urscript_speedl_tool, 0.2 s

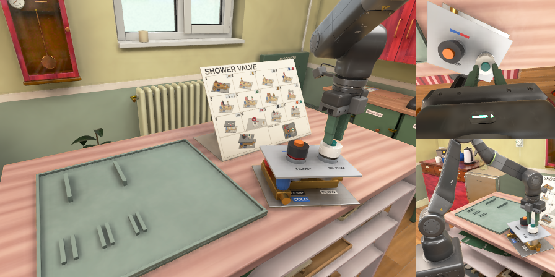R 324 272 567, 0 100 0, 85 0 52, 31. Base. Camera 418, 1 45 89, 100 -3 0

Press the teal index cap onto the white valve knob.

speedl(in_tool([-0.021, -0.016, -0.114, 0.00, 0.00, 0.00]), a=5)
rq_move(183)
set_base([0.000, 0.000, 0.00])
